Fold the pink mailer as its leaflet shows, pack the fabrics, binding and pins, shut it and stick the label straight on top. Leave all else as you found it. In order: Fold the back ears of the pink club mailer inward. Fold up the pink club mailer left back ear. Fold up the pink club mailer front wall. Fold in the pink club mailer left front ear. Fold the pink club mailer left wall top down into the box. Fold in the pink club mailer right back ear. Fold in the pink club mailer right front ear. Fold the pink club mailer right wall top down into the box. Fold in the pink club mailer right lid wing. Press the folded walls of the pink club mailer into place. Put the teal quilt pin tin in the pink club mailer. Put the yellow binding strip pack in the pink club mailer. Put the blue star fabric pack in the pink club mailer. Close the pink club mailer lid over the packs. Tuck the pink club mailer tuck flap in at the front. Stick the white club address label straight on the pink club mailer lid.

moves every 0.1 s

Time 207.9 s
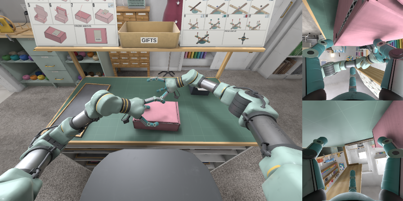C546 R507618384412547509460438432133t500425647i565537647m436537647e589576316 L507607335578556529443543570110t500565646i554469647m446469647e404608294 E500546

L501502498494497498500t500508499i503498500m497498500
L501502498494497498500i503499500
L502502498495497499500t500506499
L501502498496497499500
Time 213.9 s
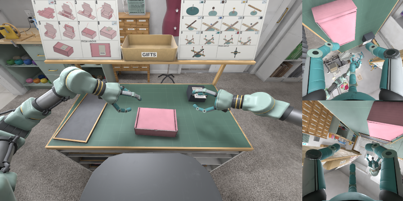C546 R561602353425537554438487423070t500457646i537522647m462522646e642565262 L480598344568568525470494595074t500545647i539477646m461477647e384584293 E500546

R500472499e499474502 L500472499e501473501
R500472499e499474502 L500472499e501473500
R499470499e499473502 L499470499e501472501
R499472499e499474502 L499472499e501473500
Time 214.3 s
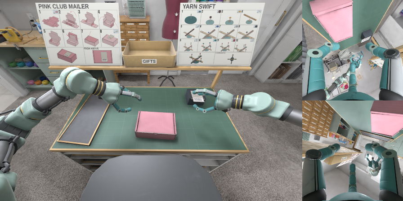C546 R561602353425537554438487423070t500457646i537522647m462522646e642566262 L480598344568568525470494595074t500545647i539477646m461477647e384585293 E500546

R499471499e499473502 L499471499e501472500
R499471499e499472502 L499472499e501472500
R499473499e499473502 L499474498e501473499
R499479499e499478503 L499480498e501479499
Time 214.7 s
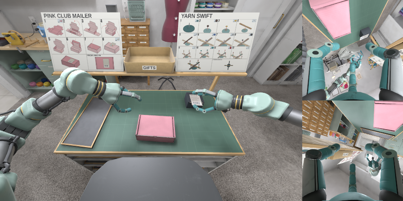C546 R561603353425537554438487423070t500457646i537522647m462522646e642567262 L480599344568568525470494595074t500545647i539477646m461477647e384585293 E500546

L500488498e500487499
Le500495500
hold
hold
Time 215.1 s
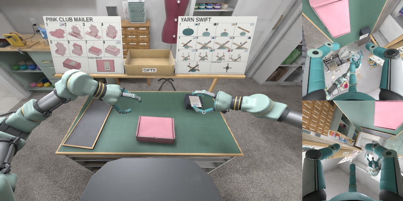C546 R561604353425537554438487423070t500457646i537522647m462522646e642566263 L480600344568568525470494595074t500545647i539477646m461477647e384585293 E500546

hold
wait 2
R501500503503501498500 L499498499
R505505512508502495500
R509513523514504490500
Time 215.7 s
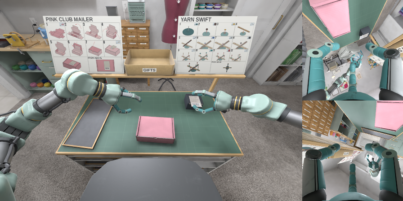C546 R562604354425537555438488423070t500457646i537522647m462522646e642566263 L480600344568568526470494595074t500545647i539477646m461477647e384585293 E500546

R515522534521505485500e491522513
R520529542527506480500e488530515
R525535546532508475500e485539514
R529540545536509471500e482543512
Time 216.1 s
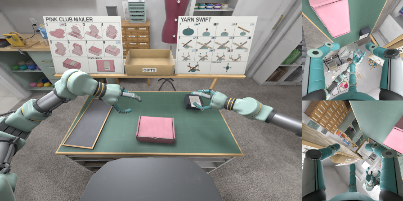C546 R568613368437534570434524429071t500457646i537522647m462522646e639575267 L480600344568568526470494595074t500545647i539477646m461477647e384585293 E500546

R531545540538510467500e480548509
R532549531537510464500e477552505
R533553521536510462500e475554499
R531554509533510461500e474554493
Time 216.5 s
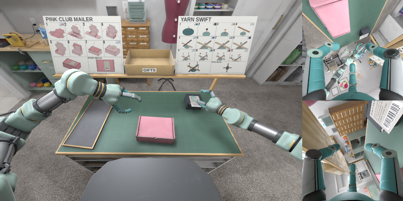C546 R579629380456521587447572456071t500457646i537522647m462522646e632591268 L480600344568568525470494595074t500545647i539477646m461477647e384585293 E500546

R527553497530509462500e474552488
R522551487525508464500e475548484
R517546481520507468500e477542483
R512538479516505473500e480534484
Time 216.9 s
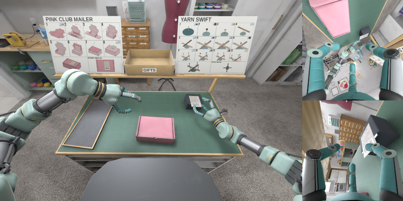C546 R588646378470508595481597486071t500457646i537522647m462522646e624606264 L480600344568568525470494595074t500545647i539477646m461477647e384585293 E500546

R507529481511504480500
R504518486507502487500
hold
R501502496501501497500
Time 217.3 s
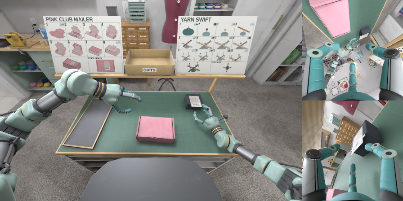C546 R590654374475504597499600496071t500457646i537522647m462522646e621613260 L480600344568568525470494595074t500545647i539477646m461477647e384585293 E500546

hold
hold
hold
hold
hold
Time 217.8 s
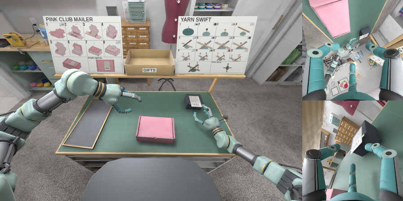C546 R590654373475504597500600496071t500457646i537522647m462522646e621613259 L480600344568568525470494595074t500545647i539477646m461477647e384585293 E500546

R498500503t500502500i498499500m502499500
R497502506t500505499i493496498m507496499
R496504508t500503500i497498500m503499500
R497504508t500505500i494496499m506497499
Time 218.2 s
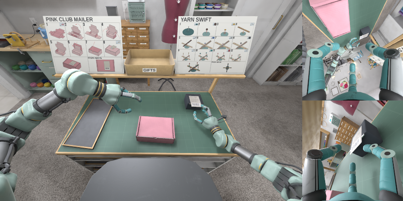C546 R589655375475504597500600496062t500460646i533519646m466519646e619614261 L480600344568568525470494595074t500545647i539477646m461477647e384585293 E500546

R497504508t500515497i482489495m518490495
R497504509t500504501i496498501m503498501
R496505509t500501501i499500501m500500501
R497505509t500504500i496498500m504497500
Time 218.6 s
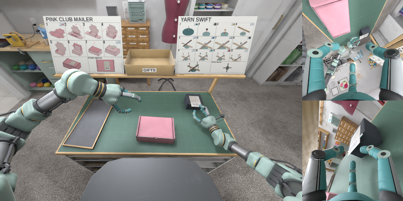C546 R588657378475504597500600496046t500467646i526515646m473516646e617615265 L480600344568568525470494595074t500545647i539477646m461477647e384585293 E500546

R497502510t500503500i501500501m500500501
R497501511t500506498i494496498m507496498
R496500512t500501501i501500501m500500501
R497499512t500505499i493496498m506496498
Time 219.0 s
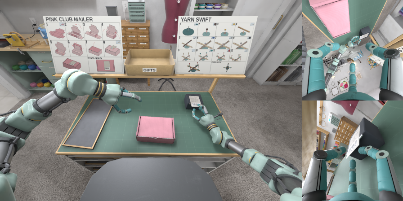C546 R588658383475504597500600496037t500472646i523513645m477513645e614615268 L480600344568568525470494595074t500545647i539477646m461477647e384585293 E500546

R497498511t500514495i483490492m517490492
R497498510t500503501i498499501m502499501
R498498509t500500502i502501503m499501503
R498498508t500495503i506503504m494503504
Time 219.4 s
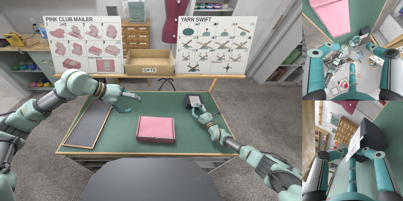C546 R587658386475504597500600496026t500477646i517510646m482510646e612615272 L480600344568568525470494595074t500545647i539477646m461477647e384584293 E500546

Rt500506498i493496497m507496497
Rt500502499i498499499m502499499
Rt500506498i493496497m507496497
Rt500499501i501501501m499501501
Rt500506498i493496497m507496497
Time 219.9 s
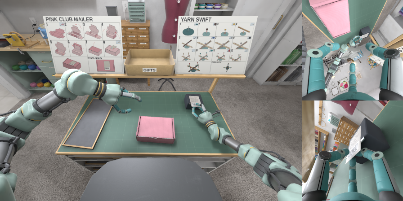C546 R587658387475504597500600496016t500481645i513507644m487507644e611615273 L480600344568568525470494595074t500545647i539477646m461477647e384584293 E500546

Rt500498501i502502502m497502502
Rt500506498i493496497m507496497
Rt500498503i504502504m496502504
Rt500500502m497501503
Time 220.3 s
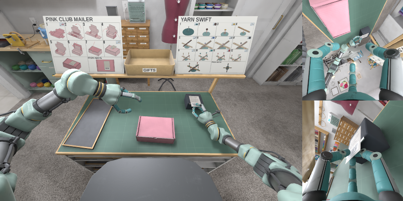C546 R587658387475504597500600496009t500485644i510506643m490506643e611615273 L480600344568568525470494595074t500545647i539477646m461477647e384584293 E500546

Rt500501500i499499500m501500500
Rt500511495i487493493m513493493
Rt500503501i499500501m501500501
Rt500501500i498499500m502499500
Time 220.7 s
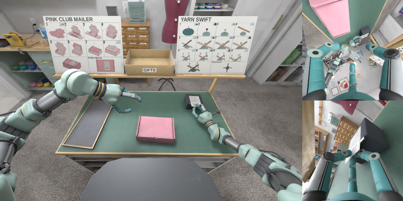C546 R587658387475504597500600496003t500488645i507504643m492505644e611615273 L480600344568568525470494595074t500545647i539477646m461477647e384584293 E500546

Rt500506497i491495495m508495495
Rt500499501i505503503m497502502
Rt500496502i503502503m498501503
R499497499t500504498i494497497m506497497
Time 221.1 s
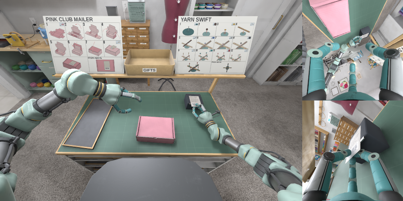C546 R587658387475504597500600496005t500487646i507504644m491505646e611615273 L480600344568568525470494595074t500545647i539477646m461477647e384585293 E500546

Rt500516491i482489487m520488485
Rt500521487i476486480m525486479
Rt500518489i478488482m522488482
Rt500520488i475486479m524487480
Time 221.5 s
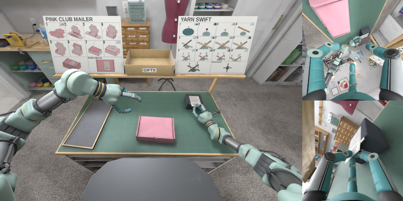C546 R587658387475504597500600496000t500491644i505503643m495503643e611615273 L480600344568568525470494595074t500545647i539477646m461477647e384584293 E500546

Rt500522485i472484474m528485475
Rt500523484i471484473m528484474
Ri471483472m528484473
hold
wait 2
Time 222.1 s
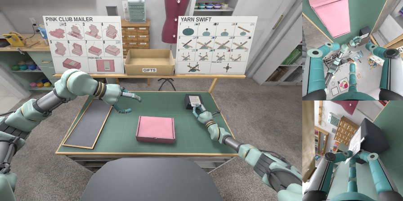C546 R587658387475504597500600496000t500492643i505503643m495503643e611615273 L480600344568568525470494595074t500545647i539477646m461477647e384584293 E500546

hold
hold
hold
R499497498
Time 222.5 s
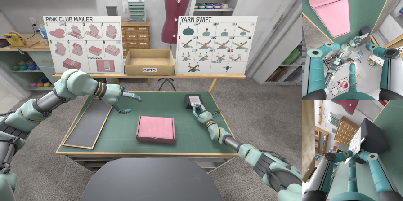C546 R587658387475504597500600496000t500492643i505503643m495503643e611615273 L480600344568568525470494595074t500545647i539477646m461477647e384584293 E500546

hold
hold
hold
R499496496
R499494494
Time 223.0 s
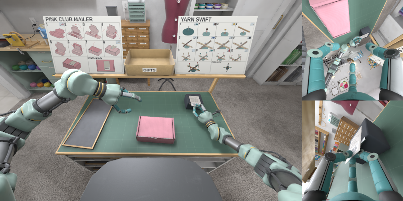C546 R587658387475504597500600496000t500492643i505503643m495503643e611615273 L480600344568568525470494595074t500545647i539477646m461477647e384584292 E500546

R499493492
R500492492
R499491489
R499489484
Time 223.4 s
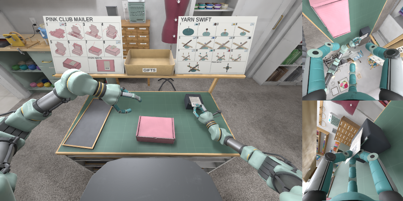C546 R586656385475504597500600496000t500492643i505503643m495503643e614615270 L480600344568568526470494595074t500545647i539477646m461477647e384584293 E500546

R499489480
R499488479
R499488479501499500500
R498487478
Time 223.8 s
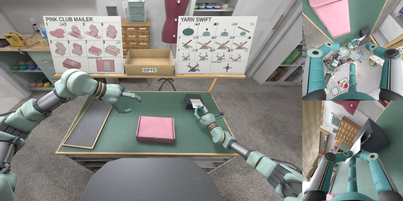C546 R586653379475504597500600496000t500492643i505503643m495503643e618614263 L480600344568568525470494595074t500545647i539477646m461477647e384585293 E500546

R496482474
R493476470
R491471467
R490470467
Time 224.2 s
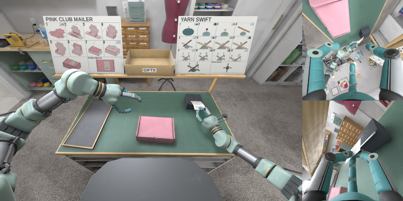C546 R584646370475503597500600496000t500492643i505503643m495503643e622613254 L480600344568568525470494595074t500545647i539477646m461477647e384584293 E500546

R493477476
hold
hold
hold
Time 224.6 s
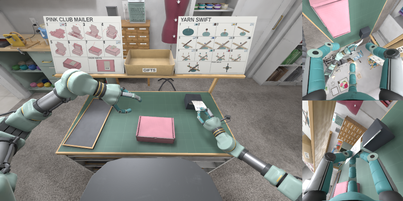C546 R583641364475503597500600497000t500492643i505503643m495503643e625612248 L480600344568568525470494595074t500545647i539477646m461477647e384585293 E500546

hold
hold
hold
hold
R500499499
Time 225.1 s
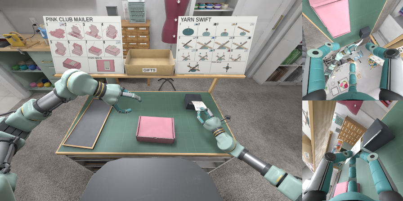C546 R583641364474503597500600497000t500492643i505503643m495503643e625612248 L480600344568568525470494595074t500545647i539477646m461477647e384585293 E500546

hold
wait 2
B500501500
B497509500
B493522500
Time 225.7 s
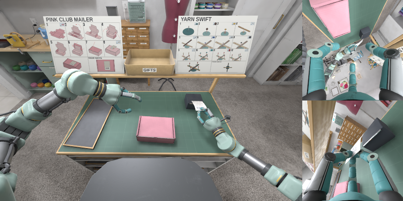C546 R582642364474503597499600496000t500492643i505503643m495503643e624612248 L479600344568569525470494595074t500545647i539477646m461477647e383584292 E500546

B488537500
R493495497500501499500 B484548500
B482553501
B484550501
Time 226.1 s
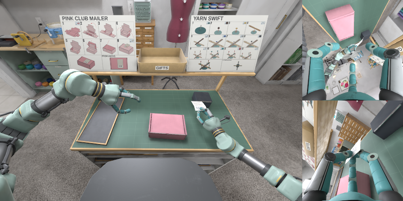C546 R582641364475503597500600497000t500492643i505503643m495503643e624612248 L478600343568568526470494595074t500545647i539477646m461477647e383584292 E500546

B487540500
L507499502500500501500 B492525500
B497510500
hold
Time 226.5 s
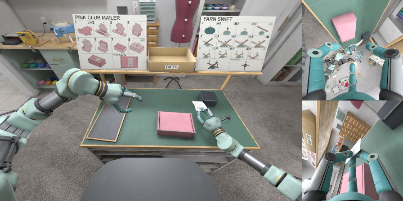C546 R585641365476504597500600496000t500492643i505503643m495503643e627612249 L481600345568568526470494595074t500545647i539477646m461477647e387584294 E500546

hold
hold
hold
hold
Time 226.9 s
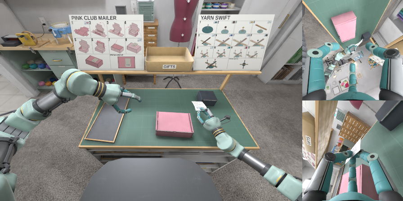C546 R583641364475503597500600496000t500492643i505503643m495503643e624612248 L479600344568569526470494595074t500545647i539477646m461477647e384584293 E500546

hold
hold
L502499500
hold
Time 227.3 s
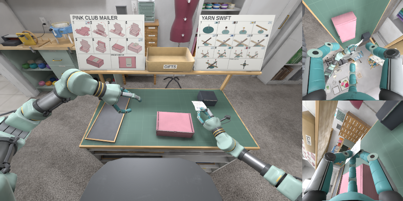C546 R583641364475504597500600496000t500492643i505503643m495503643e625612248 L480600344568568526470494595074t500545647i539477646m461477647e384584293 E500546

hold
hold
hold
R487498492 L517508508
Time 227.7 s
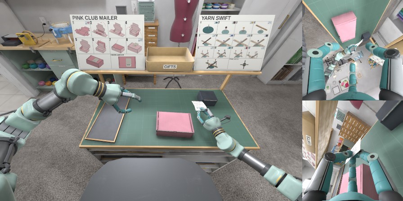C546 R583641364475503597500600496000t500492643i505503643m495503643e625612248 L480600344568569526470494595074t500545647i539477646m461477647e384584293 E500546

R475498486 L536517517501501501500
R465498480499500500500 L552525524
R463498479 L556527527502502502500
R462498478 L557527527
